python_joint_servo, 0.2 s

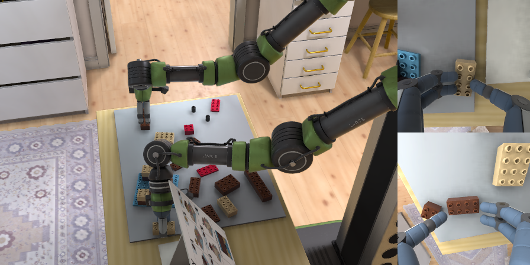R joints 4 37 57 -40 -94 -89, 670 -338 50, 0 0 -100, 14 99 0, 51, tips 0 -35 132, 12 34 133, -12 33 133. L joints -16 38 49 -39 -94 -81, 670 121 25, -1 0 -100, 12 99 0, 18, tips 0 18 129, 12 -17 130, -12 -17 130. Torso joints 692. Base. Camera 733 989 1200, -14 -72 -68, -98 19 0
right.servo_j([0.078, 0.638, 0.986, -0.699, -1.647, -1.552])
right.gripper.move(0.051)
right.move_thumb(0.000, -0.035, 0.132)
right.move_index(0.012, 0.034, 0.133)
right.move_middle(-0.012, 0.033, 0.133)
left.servo_j([-0.284, 0.671, 0.855, -0.687, -1.639, -1.418])
left.gripper.move(0.018)
left.move_thumb(0.000, 0.018, 0.129)
left.move_index(0.012, -0.017, 0.130)
left.move_middle(-0.012, -0.017, 0.130)
torso.move(0.692)
base.move(0.000, 0.000, 0.000)

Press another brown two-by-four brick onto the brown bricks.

right.move_middle(-0.012, 0.034, 0.134)
left.gripper.move(0.003)
left.move_thumb(0.000, 0.005, 0.121)
left.move_index(0.012, -0.008, 0.126)
left.move_middle(-0.012, -0.008, 0.126)
